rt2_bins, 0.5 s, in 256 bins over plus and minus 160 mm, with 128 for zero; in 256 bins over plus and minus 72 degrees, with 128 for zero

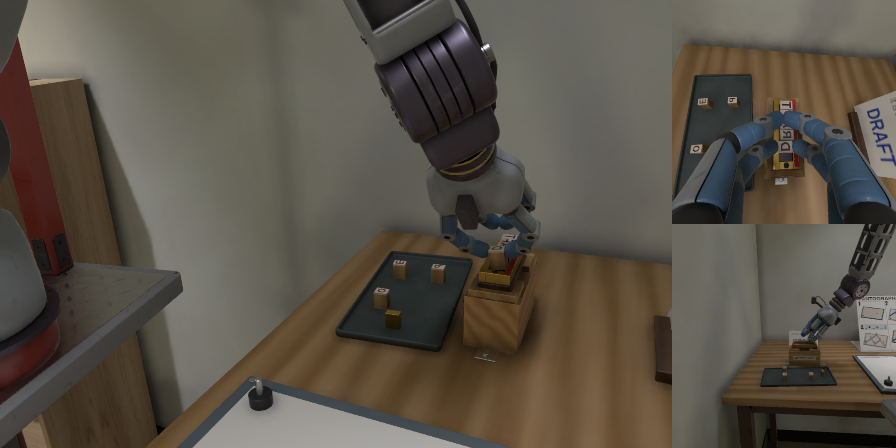R 766 291 903, 20 62 -76, 98 -17 12, 0, tips 18 -7 146, 18 6 146, -18 16 146, -18 -14 146. Base. Camera 776 -327 1148, -29 89 -35, 96 29 -6

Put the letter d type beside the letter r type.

0 130 128 125 129 133 128 255 128 128 128 128 128 128 128 128 128 128 128 128 128 128 128
